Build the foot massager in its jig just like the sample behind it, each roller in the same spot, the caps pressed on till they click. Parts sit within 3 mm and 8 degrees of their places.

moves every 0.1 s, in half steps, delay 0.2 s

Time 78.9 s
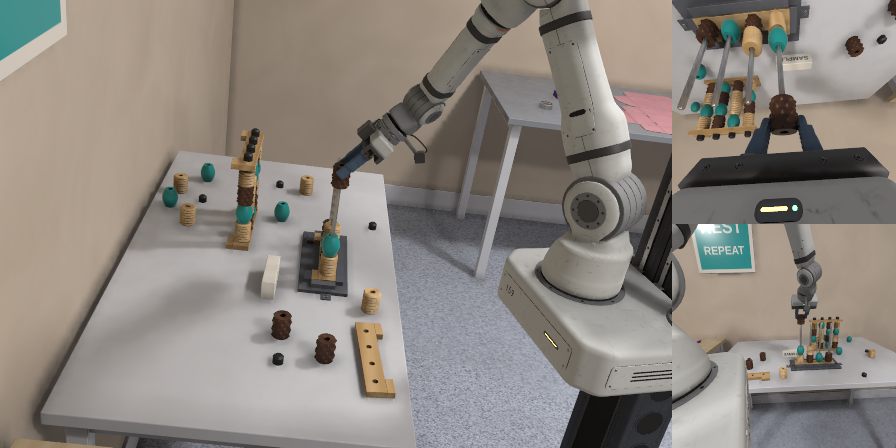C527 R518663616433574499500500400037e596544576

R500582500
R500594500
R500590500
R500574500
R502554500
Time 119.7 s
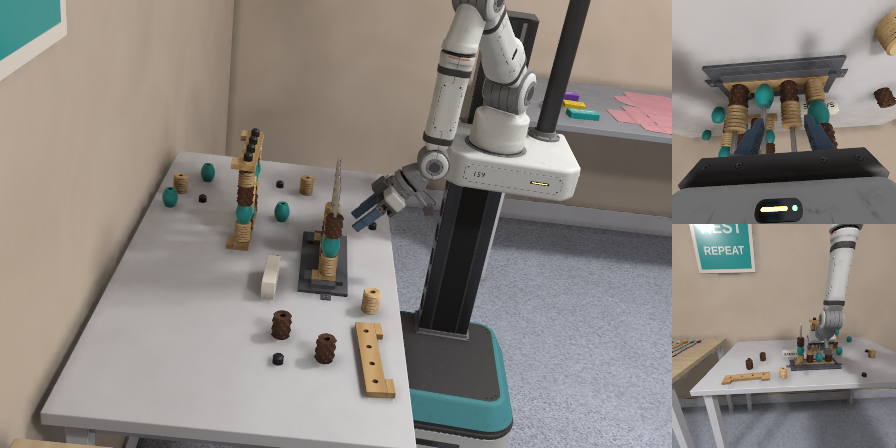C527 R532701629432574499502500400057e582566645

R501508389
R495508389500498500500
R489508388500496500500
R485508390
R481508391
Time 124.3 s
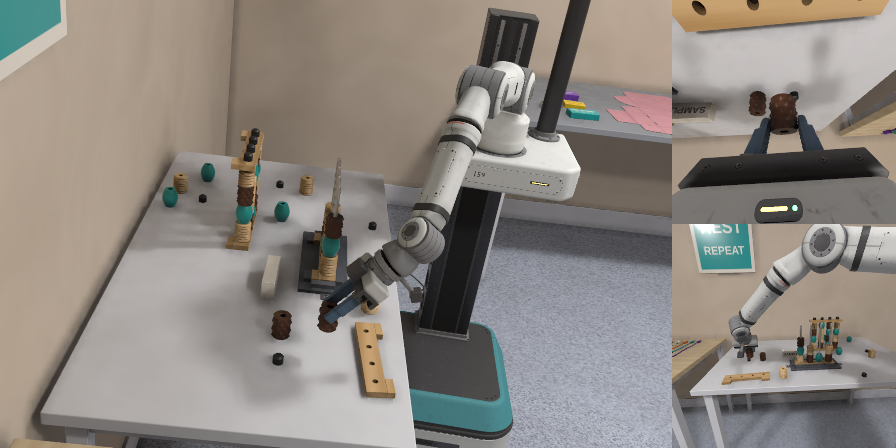C527 R517704546433574494509500400038e587609618

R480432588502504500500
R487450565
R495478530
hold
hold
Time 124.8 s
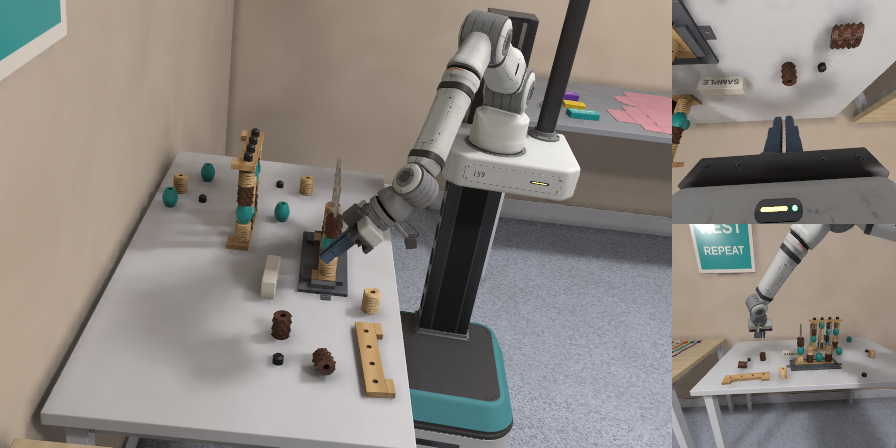C527 R513687564433574496507500400004e585584629

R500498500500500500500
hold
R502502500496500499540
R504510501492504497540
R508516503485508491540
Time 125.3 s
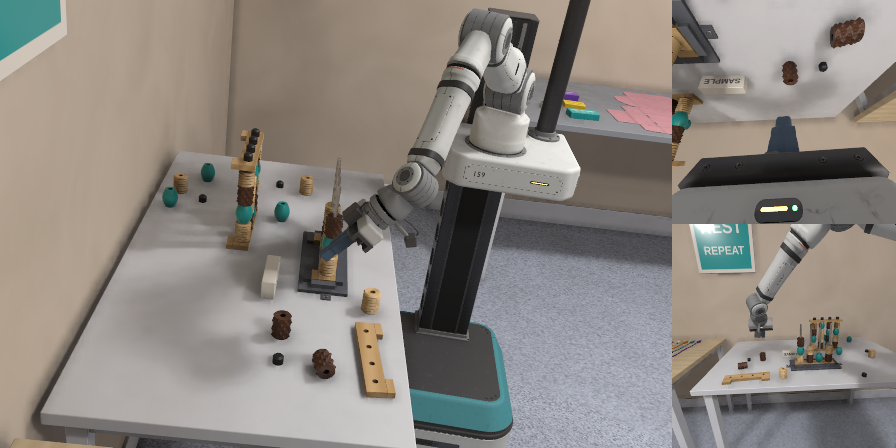C527 R513687564433574496507501400000e585583630

R511524504478510488540
R515528505474512485540
R518532503473514483540
R516532503471514483533
R514530500469514482500
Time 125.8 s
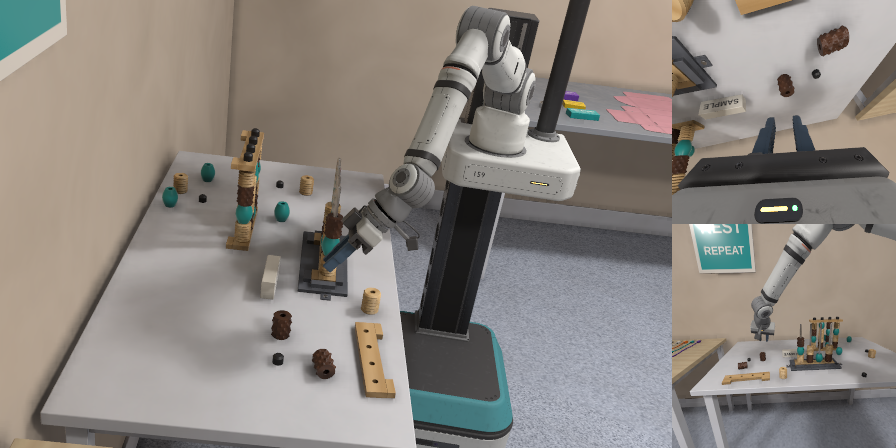C527 R516692565438578489499486401024e584582631

R514528500471514481500
R514528498473516479500
R513528496473516479500
R513526496473514479500
R513524494474514477500
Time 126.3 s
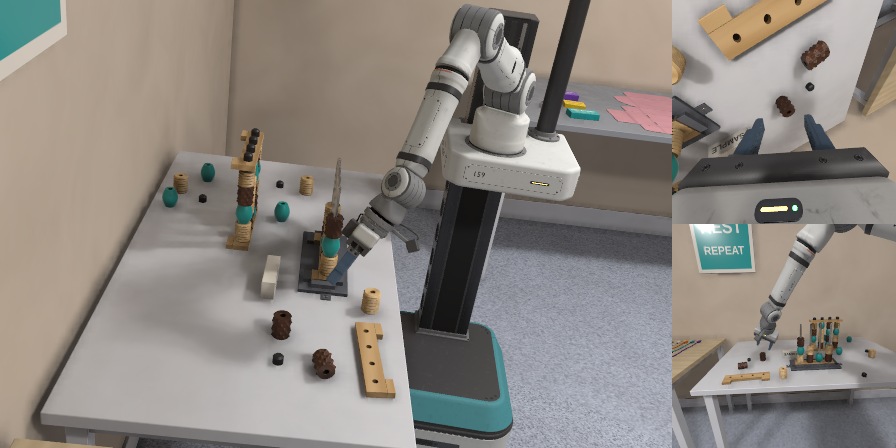C527 R520701565451583474479460411057e581582633

R510522492474514475500
R508520489476516475500
R506518487478516474500
R507514485478514474500
R503514482478514474500
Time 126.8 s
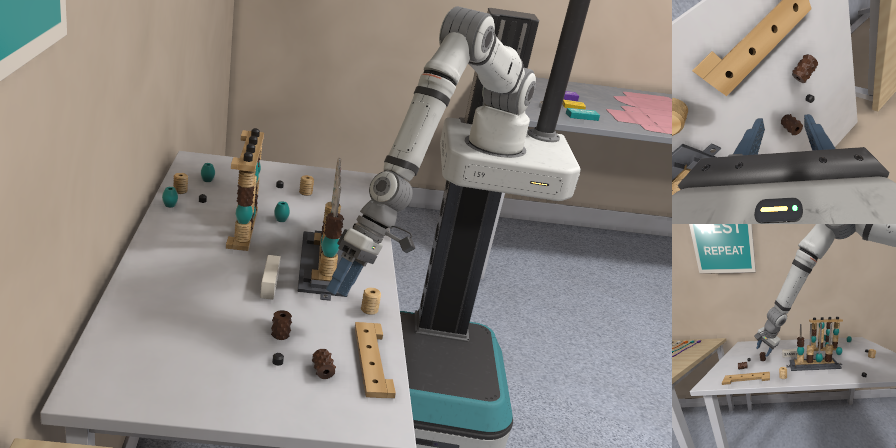C527 R523707563464585461458448426057e576584634

R501514482479514472500
R502512480481514470500
R500510478483514471500
R500508476483516469500
R499508473483516469500
